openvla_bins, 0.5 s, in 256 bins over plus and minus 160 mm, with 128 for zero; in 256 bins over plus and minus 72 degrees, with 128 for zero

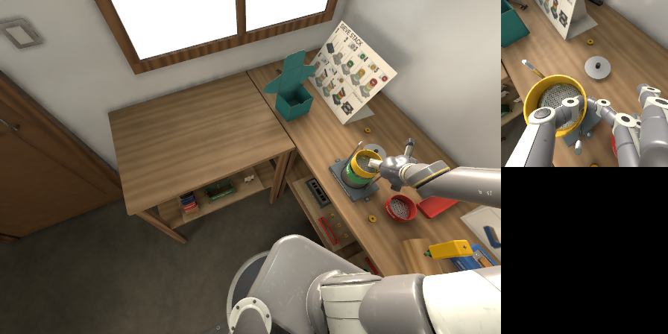R 491 -8 822, 13 -15 98, 97 24 -9, 0, tips 0 -9 175, 30 99 175, 0 10 177, -30 99 175. Base. Camera 876, 0 -48 -88

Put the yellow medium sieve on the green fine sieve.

129 134 139 127 131 129 0 128 128 128 128 128 128 128 128 128 128 128 128 128 128 128
